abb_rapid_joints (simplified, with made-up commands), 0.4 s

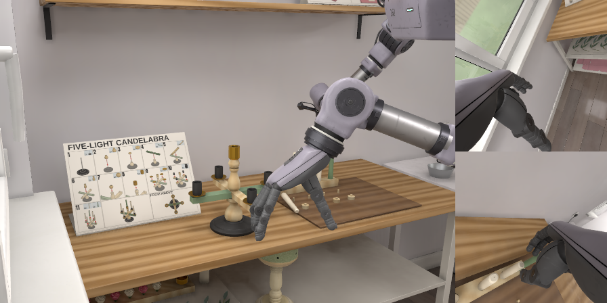R joints -45 59 84 22 -59 131, 133 -725 202, 1 0 -100, -35 -94 0, 37, tips 15 21 124, 23 73 125, 5 73 126, -11 40 66, -27 38 59. L joints -22 10 132 0 -82 0, 317 326 304, -15 17 -97, -99 4 16, 96, tips 15 12 123, 26 -105 124, 5 -106 125, -16 -106 122, -40 -102 103. Torso joints 790. Base. Camera 384 1024 618, 7 -96 -26, -100 -7 0
T_ROB_R: MoveAbsJ [-44.7,59.0,83.7,21.9,-59.5,130.7], v10, fine, tool0;
T_ROB_R: g_MoveTo 36.8;
T_ROB_R: Set_thumb [15.1,21.0,124.0];
T_ROB_R: Set_index [22.8,72.8,125.3];
T_ROB_R: Set_middle [5.0,72.8,125.7];
T_ROB_R: Set_ring [-11.3,40.1,66.2];
T_ROB_R: Set_little [-27.1,37.9,59.3];
T_ROB_L: MoveAbsJ [-22.1,10.0,132.2,0.2,-81.9,0.1], v10, fine, tool0;
T_ROB_L: g_MoveTo 96.0;
T_ROB_L: Set_thumb [15.0,12.0,123.1];
T_ROB_L: Set_index [25.9,-105.4,124.4];
T_ROB_L: Set_middle [5.0,-106.2,125.3];
T_ROB_L: Set_ring [-16.1,-106.3,121.7];
T_ROB_L: Set_little [-39.7,-102.0,103.2];
Set_torso [790.3];
Set_base [0.0,0.0,0.0];

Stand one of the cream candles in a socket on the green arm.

T_ROB_R: MoveAbsJ [-31.8,47.9,71.5,14.2,-57.7,120.4], v150, fine, tool0;
T_ROB_R: g_MoveTo 26.3;
T_ROB_R: Set_thumb [15.1,27.1,124.0];
T_ROB_R: Set_index [22.3,66.2,125.3];
T_ROB_R: Set_middle [5.0,65.0,125.1];
T_ROB_R: Set_ring [-11.4,40.2,66.5];
T_ROB_R: Set_little [-27.2,37.9,59.4];
Set_base [-0.1,-0.1,0.0];
